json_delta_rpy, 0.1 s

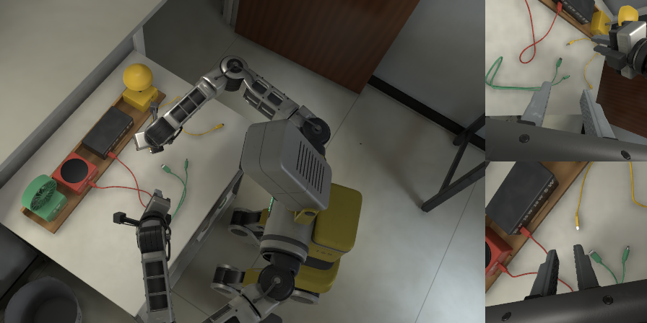R 518 -122 168, 30 -22 -93, -78 -62 -10, 21. L 424 82 256, 26 -66 -70, -21 -75 63, 40. Base. Camera 214 473 1516, 0 -42 -91, -96 -27 12

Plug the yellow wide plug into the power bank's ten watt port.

{"right": {"position": {"x": 5.9, "y": -11.6, "z": -18.0}, "rotation": {"roll": 0.6, "pitch": 0.5, "yaw": -1.7}}, "left": {"position": {"x": -0.3, "y": -5.4, "z": 0.1}}}
